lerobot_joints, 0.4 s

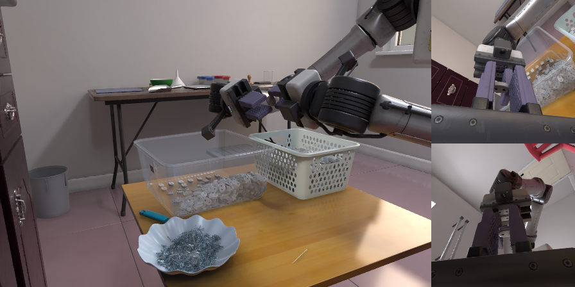R joints 36 32 -37 82 131 -64 -142, 560 -127 263, 1 100 -1, -50 0 -87, 17. L joints 41 13 -49 87 114 -44 -128, 521 -106 286, -1 -100 0, -51 0 -86, 21. Torso joints 187. Camera 906 428 350, -40 -89 -24, -91 41 -2
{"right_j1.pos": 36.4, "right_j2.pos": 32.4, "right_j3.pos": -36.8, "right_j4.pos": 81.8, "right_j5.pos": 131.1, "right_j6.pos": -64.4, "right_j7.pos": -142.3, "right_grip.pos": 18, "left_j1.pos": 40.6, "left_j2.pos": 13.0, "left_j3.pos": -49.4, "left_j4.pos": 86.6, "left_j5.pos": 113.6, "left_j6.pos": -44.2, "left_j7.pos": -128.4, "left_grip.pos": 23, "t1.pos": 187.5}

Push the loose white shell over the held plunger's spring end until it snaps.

{"right_j1.pos": 36.4, "right_j2.pos": 32.3, "right_j3.pos": -36.7, "right_j4.pos": 82.0, "right_j5.pos": 131.4, "right_j6.pos": -64.9, "right_j7.pos": -142.4, "right_grip.pos": 9, "left_j1.pos": 40.7, "left_j2.pos": 14.0, "left_j3.pos": -50.5, "left_j4.pos": 88.6, "left_j5.pos": 113.0, "left_j6.pos": -42.3, "left_j7.pos": -126.8, "left_grip.pos": 13, "t1.pos": 188.4}
